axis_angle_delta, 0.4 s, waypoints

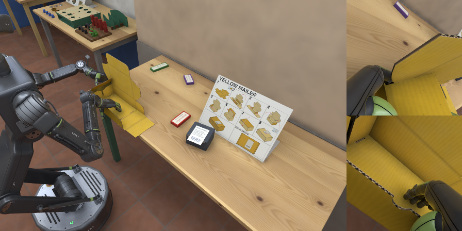R 407 -49 816, 2 -1 -100, 99 11 2, 92, tips 15 -6 124, 21 100 125, 4 100 125, -13 100 122, -28 100 105. L 495 122 891, -26 -94 -22, -93 19 31, 96, tips 15 12 123, 21 -104 125, 4 -107 125, -13 -109 121, -28 -106 101. Base. Camera -10 -1101 1808, 48 54 -69, 75 -66 0

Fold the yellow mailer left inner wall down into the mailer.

right position: -0.3 -0.2 -1.1; rotation: -0.16 0.99 -0.02 2.9; gripper: 9.1; thumb: 0.0 0.0 0.0; index: 0.0 0.0 0.0; middle: -0.1 -0.1 0.1; ring: 0.0 -0.1 0.0; little: 0.0 0.1 0.0
left position: 0.0 -1.0 -0.2; rotation: 0.22 -0.12 0.97 9.1; thumb: -0.1 0.0 0.1; index: 0.0 -0.2 0.0; middle: 0.0 0.0 0.0; ring: 0.0 0.4 0.1; little: 0.0 0.1 0.1
base: 0.0 0.0 0.0
